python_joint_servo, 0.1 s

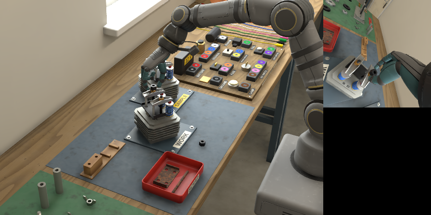R joints 25 30 18 83 29 54 -78, 561 -3 159, 0 -1 -100, 61 79 -1, 14, tips 13 20 105, 13 59 106, 5 36 62. Torso joints 498. Base. Camera 9 1082 887, 36 -75 -55, -90 -44 2
arm.servo_j([0.433, 0.516, 0.308, 1.448, 0.509, 0.945, -1.353])
arm.gripper.move(0.014)
arm.move_thumb(0.013, 0.020, 0.105)
arm.move_index(0.013, 0.059, 0.106)
arm.move_middle(0.005, 0.036, 0.062)
torso.move(0.498)
base.move(0.000, 0.000, 0.000)

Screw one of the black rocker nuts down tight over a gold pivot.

arm.servo_j([0.434, 0.745, 0.371, 1.106, 0.407, 1.329, -1.647])
arm.move_index(0.013, 0.058, 0.106)
